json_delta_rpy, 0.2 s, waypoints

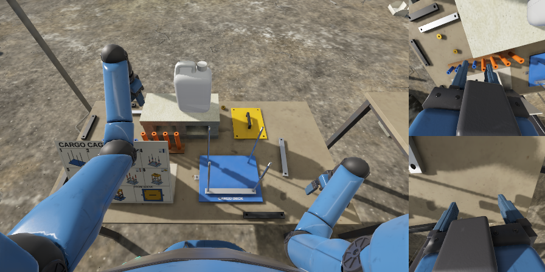R 373 -495 49, 0 0 -100, 0 -100 0, 94. L 688 290 277, 15 1 -99, -45 -89 -8, 40. Base. Head 0 54. Camera 104 0 830, 58 0 -81, 0 -100 0

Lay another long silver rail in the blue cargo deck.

{"right": {"position": {"x": 26.8, "y": 1.9, "z": 1.1}, "rotation": {"roll": 0.0, "pitch": 0.0, "yaw": -0.8}, "grip": 0.57}, "left": {"position": {"x": -0.7, "y": 0.2, "z": 0.4}}, "base": {"forward": -0.1, "left": 0.1, "turn_left": 0.0}}
